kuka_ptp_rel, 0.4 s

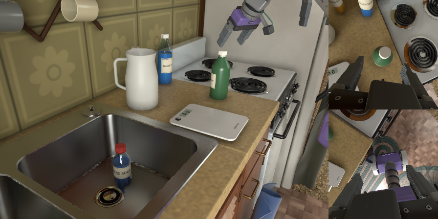R joints -43 32 -12 84 -11 75 35, 429 28 1212, 0 0 -100, 0 -100 0, 94. L joints -116 -27 -108 117 95 -48 -115, 507 294 1143, 55 15 -82, 25 -97 0, 80. Torso joints 316. Camera -368 727 1333, 88 -19 -44, -21 -98 1

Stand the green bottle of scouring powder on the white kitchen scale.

R: PTP_REL {A1 0.02, A2 0.12, A3 0.01, A4 -0.15, A5 0.02, A6 0.05, A7 -0.02}
L: PTP_REL {A1 -1.08, A2 -1.10, A3 -0.92, A4 -0.60, A5 -0.97, A6 -0.41, A7 0.32}
